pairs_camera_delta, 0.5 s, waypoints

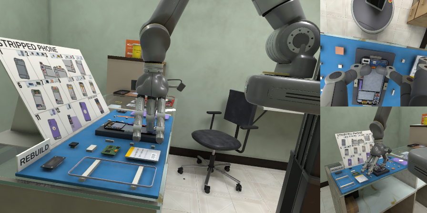R -31 69 643, -5 98 18, 0 18 -98, 9, tips 0 -17 158, 30 121 161, 0 15 160, -30 122 159. Base. Camera 240, 10 -97 -21

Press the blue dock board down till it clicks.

position x=+0 y=+0 z=+0 grip=-9 thumb thumb_x=+0 thumb_y=+4 thumb_z=+0 index index_x=+0 index_y=+4 index_z=-3 middle middle_x=+0 middle_y=-5 middle_z=+0 ring ring_x=+0 ring_y=+2 ring_z=-1 | base forward=+0 left=+0 turn_left=+0.0
